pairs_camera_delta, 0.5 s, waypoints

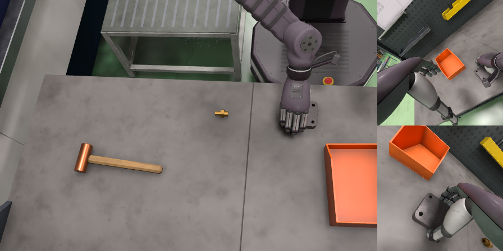R 328 -37 1096, 17 36 92, -13 93 -34, 80, tips 15 -4 140, 21 91 141, 4 91 141, -13 91 136, -27 89 121. L 471 -184 847, 17 35 92, 13 -93 33, 114, tips 15 24 137, 21 -109 141, 4 -109 140, -13 -110 136, -28 -111 118. Camera 1068, -17 -35 -92

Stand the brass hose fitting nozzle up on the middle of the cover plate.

R: position x=-1 y=-2 z=-3 rotation rx=+0.2 ry=+0.0 rz=+0.0 grip=+14 thumb thumb_x=+0 thumb_y=-8 thumb_z=+0 index index_x=+0 index_y=+5 index_z=+0 middle middle_x=+0 middle_y=+6 middle_z=+0 ring ring_x=+1 ring_y=+5 ring_z=+0 little little_x=+0 little_y=+9 little_z=+0 | L: position x=+0 y=+0 z=+0
